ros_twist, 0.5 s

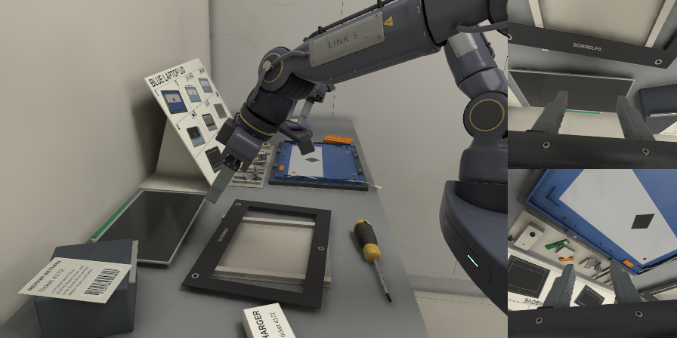R 511 -409 110, 34 37 -86, -73 68 0, 43. L 643 87 119, 50 -3 -87, 5 100 -1, 60. Base. Camera 529 688 396, 8 -92 -37, -100 -9 1

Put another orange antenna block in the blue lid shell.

right_twist: {linear: {x: 0.110, y: 0.024, z: -0.044}, angular: {x: 0.00, y: 0.00, z: 0.00}}
right_gripper: {position: 0.043}
left_twist: {linear: {x: 0.000, y: 0.000, z: 0.000}, angular: {x: 0.00, y: 0.00, z: 0.00}}
left_gripper: {position: 0.060}
cmd_vel: {linear: {x: 0.000, y: 0.000}, angular: {z: 0.000}}
